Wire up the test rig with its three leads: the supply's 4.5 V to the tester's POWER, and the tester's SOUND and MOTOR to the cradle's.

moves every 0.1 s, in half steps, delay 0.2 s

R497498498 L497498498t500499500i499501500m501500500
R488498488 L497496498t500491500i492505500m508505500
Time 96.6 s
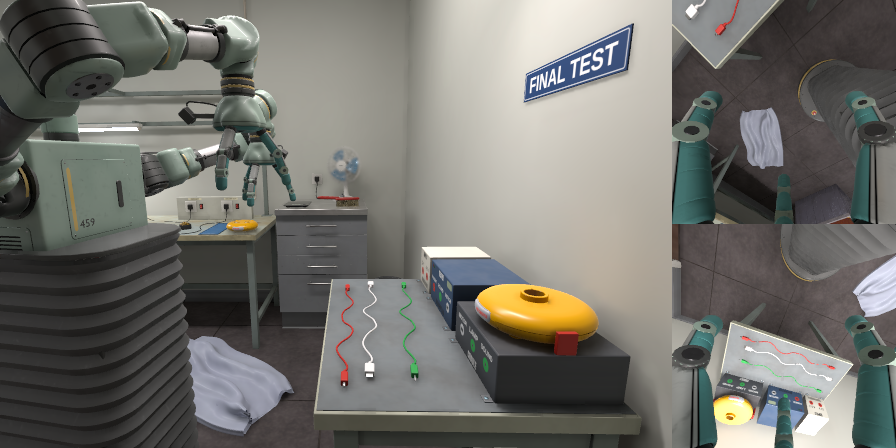C511 R455511417500600500519500598142t500418647i571541647m429541647e421470358 L449528491500600500482500402142t500582647i571459647m429459647e430487556

R475498471 Lt500488500i490506500m510506500
R456498445 L497494498t500489500i490505500m510506500
R436496420 Lt500492500i490505500m509505500
R421496399 L498494496t500494500i490505500m510506500
R413496389 L497494498t500495500i491506500m510505500
R409498384 L498494499t500495500i491506500m509505500
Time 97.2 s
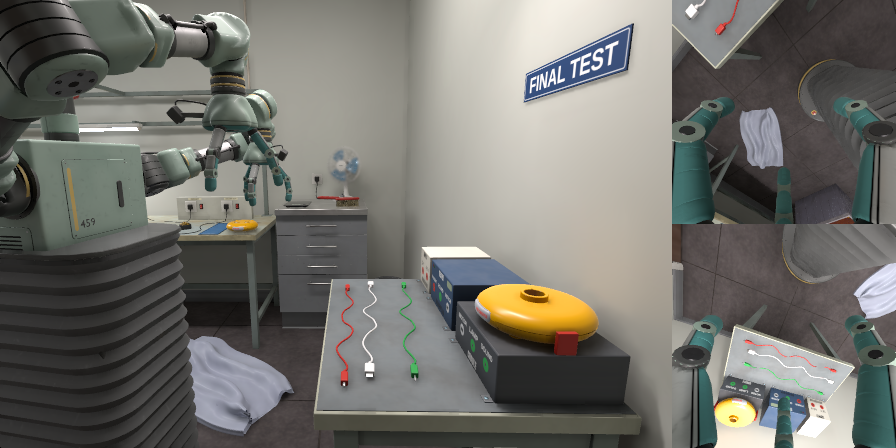C511 R448511407500600500519500598142t500418647i571541647m429541647e416471347 L449528491500600500482500402112t500566647i555468647m445468647e430487555

R406498385 L498494499t500493500i490506500m510506500
R406498385 L498494499t500492500i490506500m510506500
R408498386 L498494499t500491500i490506500m510506500
R408498386 Lt500492500i490506500m510506500
R409498384 L497494501t500492500i489506500m510506500
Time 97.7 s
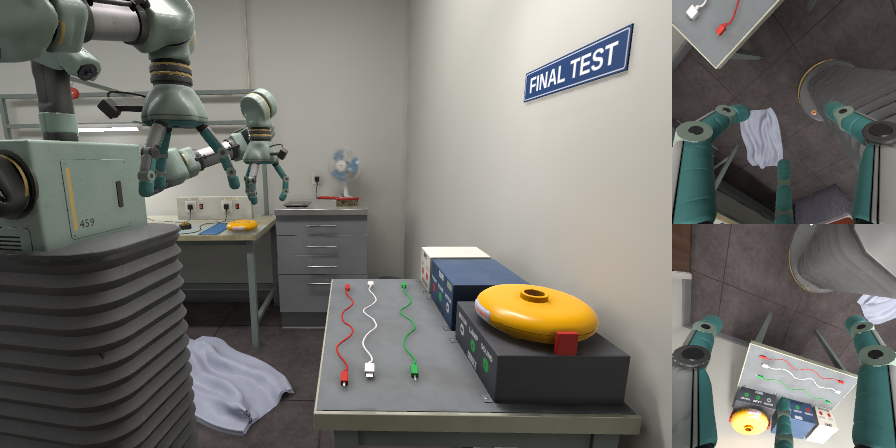C511 R432511386500600500519500598142t500418647i571541647m429541647e400473327 L449527490500600500482500402082t500555647i540477647m460477647e430486555

R416498395 L497494501t500492500i489506500m511506500
R427498412 L497494501t500489500i489506500m511506500
R448498438 Lt500488500i489506500m511507500
R470498465 Lt500487500i495503500m507504500
Lt500487499i495503499m505503499
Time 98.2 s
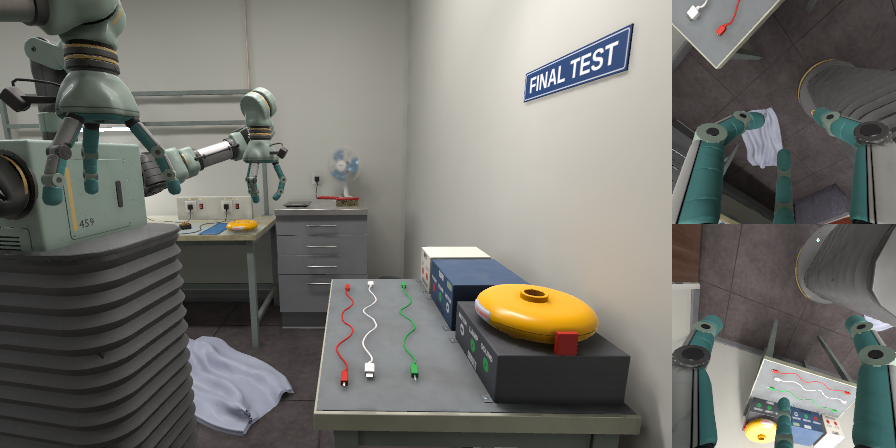C511 R417511367500600501519499598142t500418647i571541647m429541647e381477312 L449527490500600500482500402048t500540647i524486647m475486647e430486555

Lt500487499i496502499m504502499
Lt500497499i494503498m506503498
Lt500493497i486508494m514508494
L496496500t500499500i499501500m501501500
Lt500491498i493504497m507504497
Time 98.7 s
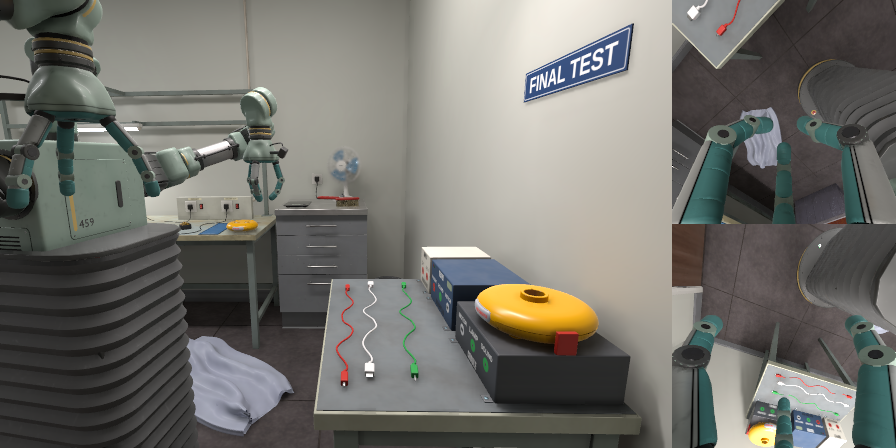C511 R416511365500600500519500598142t500418647i571541647m429541647e379477311 L449527490500600500482500402028t500526646i517490646m483490646e430486555

Lt500500502i506497503m493496503
R496496500 L496494500t500499500i499500500m501500500
L496494500t500502502i506497503m494496503
Lt500500501
L496496500
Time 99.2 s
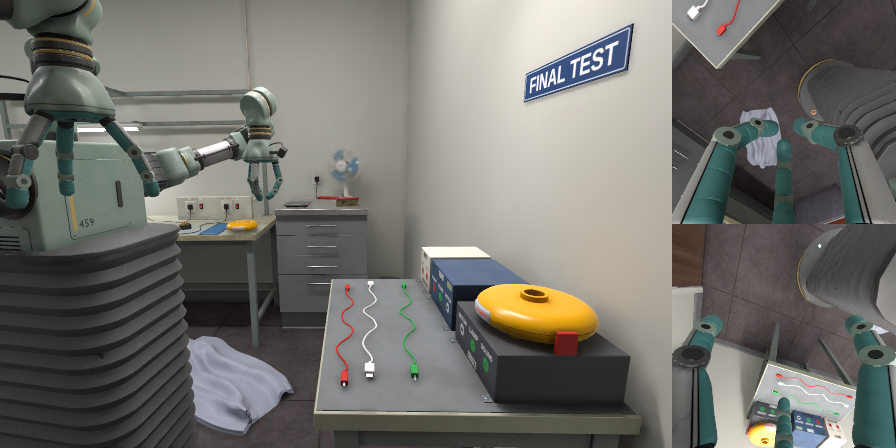C511 R416511365500600500519500598142t500418647i571541647m429541647e379477311 L449526490500600500482500402020t500521646i514492645m486492645e430486555

hold
Li501499500m499500500
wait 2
B504499500
B513497500
R500498500 B526493500
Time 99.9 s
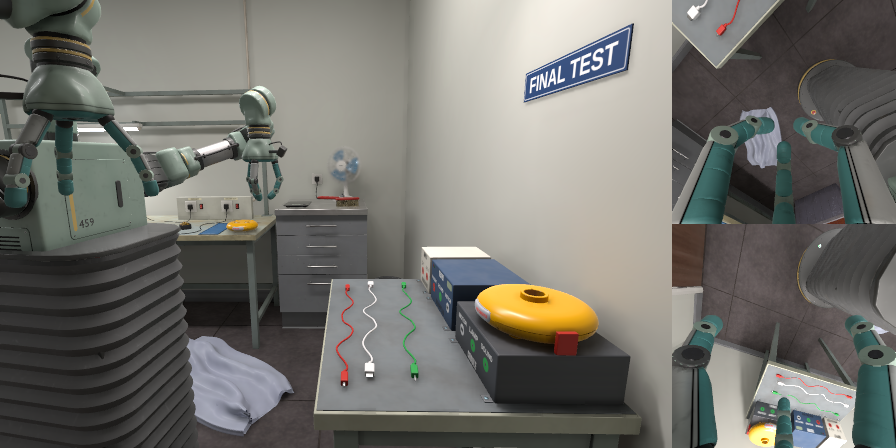C511 R416511365500600500519500598142t500418647i571541647m429541647e379477311 L449526490500600500482500402026t500521647i518489647m482489647e430486555

B538490500
B546488500
B551487500
B551487500
B547488500
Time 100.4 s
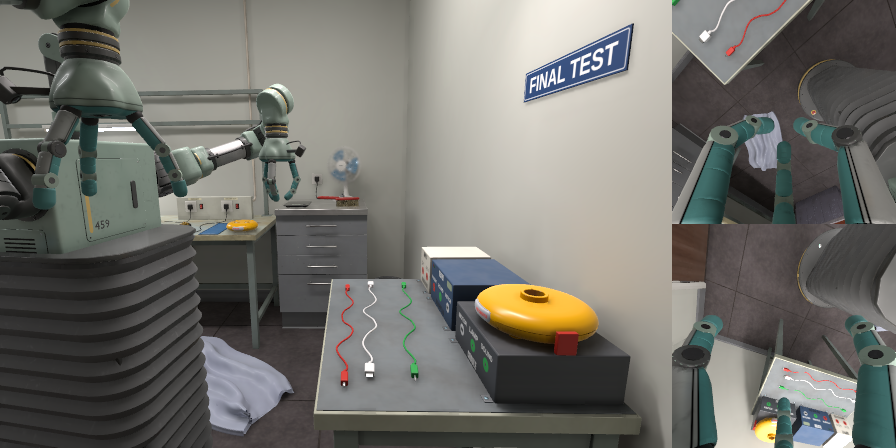C511 R437511355499600500519500598142t500418647i571541647m429541647e397477303 L470526480499600500482500402026t500521647i518489647m482489647e448486547

B540490500
B530493500
B518496500
hold
hold
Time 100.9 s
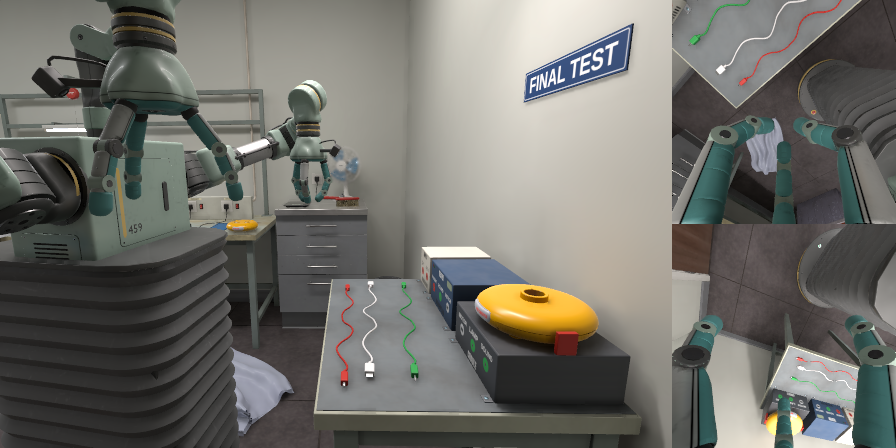C511 R451511348499600500519500598142t500418647i571541647m429541647e413477295 L484526474500600500482500402026t500521647i518489647m482489647e464485539

hold
hold
hold
hold
hold
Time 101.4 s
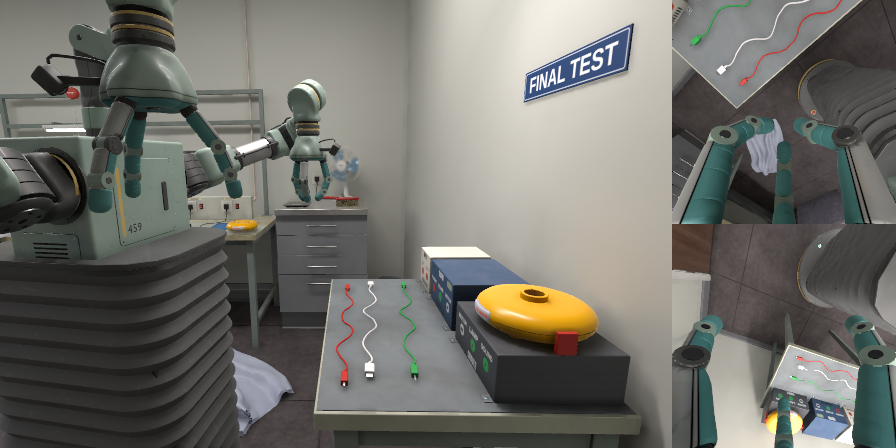C511 R450511349500600500519500598142t500418647i571541647m429541647e413477295 L483526474500600500482500402026t500521647i518489647m482489647e464486539

hold
hold
hold
hold
hold
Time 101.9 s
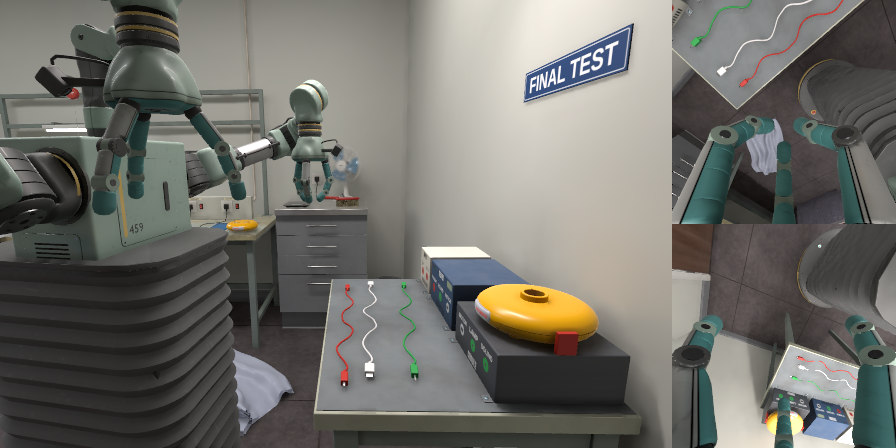C511 R450511349500600500519500598142t500418647i571541647m429541647e413477295 L483526474500600500482500402026t500521647i518489647m482489647e465486539

hold
hold
L497500498499502502500
L496502495497504501500
L495506492493506503500
L494508487491508504500e502506501
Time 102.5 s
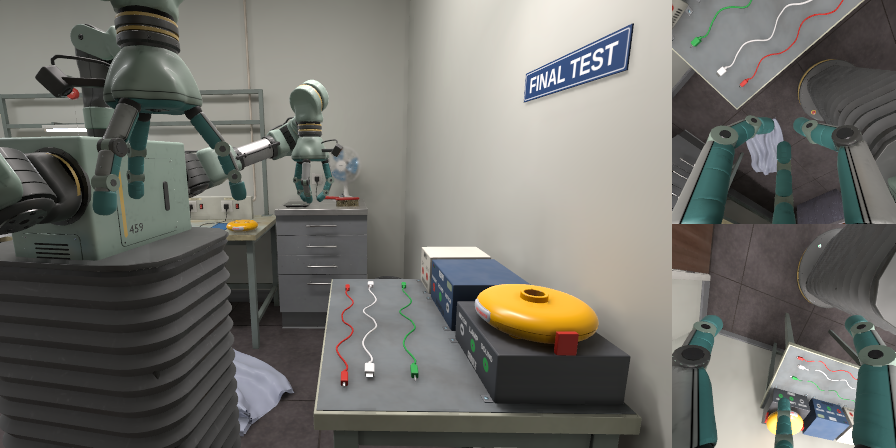C511 R451511349500600500519500598142t500418647i571541647m429541647e413477295 L483526474500600500481500402026t500521647i518489647m482489647e465486539

L493512481489508507500e501506503
L490514478486510508500e502508501
L489516472483512509500e502510501
L487518467479514511500e502514504
L486520461475516511500e501516505
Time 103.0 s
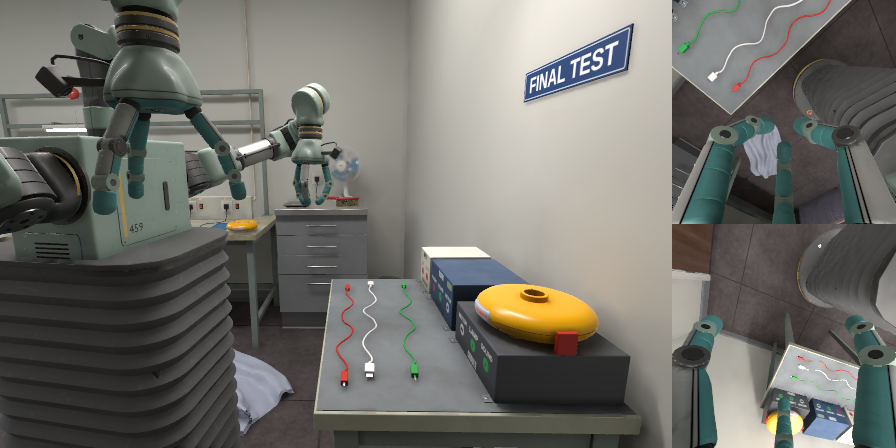C511 R451511349500600500519500598142t500418647i571541647m429541647e413477295 L482529470495600493476492403026t500521647i518489647m482489647e465487540

L485520456471514513500e501516505
L481520451467514515500e501518505
L479518445464512518500e501520505
L478514440459510517500e500522507
L479508434454508519500e500524507
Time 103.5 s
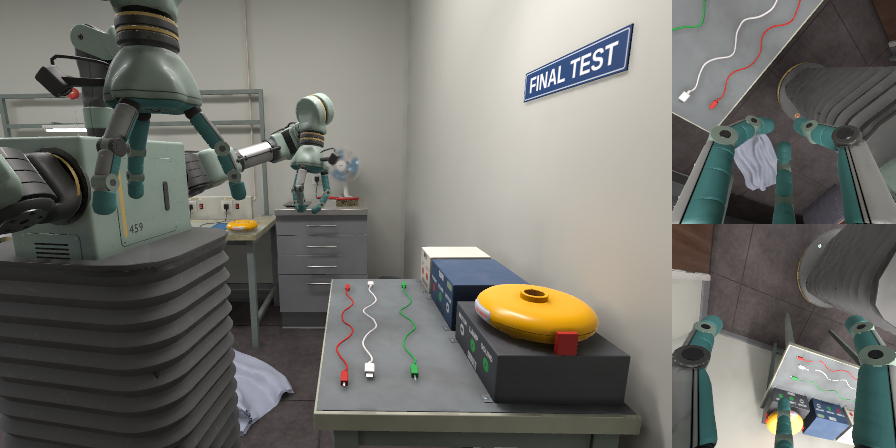C511 R451511349500600500519500598142t500418647i571541647m429541647e413477295 L480532463487597478469475408026t500521647i518489647m482489647e465490541

L480502429451504519500e499524509
L482496426447500522500e499526509
L486490423444494522500e499528509
L493484423443488524500e498528511
L502476424441480525500e497532512
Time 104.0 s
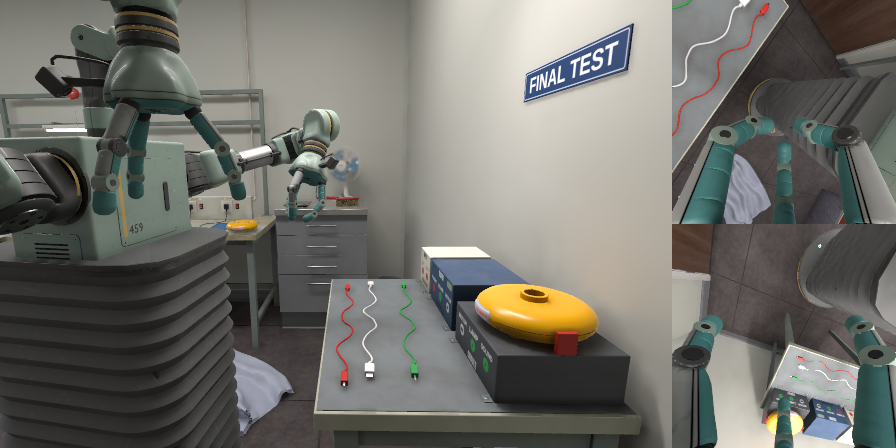C511 R451511349500600500519500598142t500418647i571541647m429541647e413477295 L476533448473582449471443423026t500521647i518489647m482489647e465494542

L514470427441474525500e497528510
L528466430440466527500e496530511
L544464438442458526500e494528510
L562466448446450528500e494530510
L580470460447444529500e494532510
